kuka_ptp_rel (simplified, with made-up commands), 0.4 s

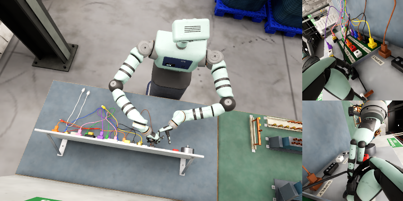R joints 75 44 -55 80 100 -58 -39, 634 -78 196, 51 0 -86, 2 100 1, 6, tips 14 26 91, 15 51 92, 5 37 53. L joints 91 40 -94 98 8 -44 39, 617 -21 201, 94 4 -35, -4 100 0, 62, tips 13 10 103, 15 -92 103, 5 -37 62. Torso joints 238. Base. Camera 764 -136 1290, -36 0 -93, -15 99 6

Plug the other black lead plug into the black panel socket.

R: PTP_REL {A1 0.13, A2 0.09, A3 0.08, A4 -0.06, A5 0.20, A6 -0.16, A7 -0.07}
R: GRIP(0.0)
R: SET_thumb({thumb_x -1.3, thumb_y -14.1, thumb_z 9.7})
R: SET_index({index_x -2.7, index_y 13.0, index_z 11.3})
L: PTP_REL {A1 -0.25, A2 0.89, A3 0.39, A4 3.34, A5 1.04, A6 -2.92, A7 0.18}
L: GRIP(55.2)
L: SET_index({index_x -1.8, index_y 3.5, index_z 0.1})
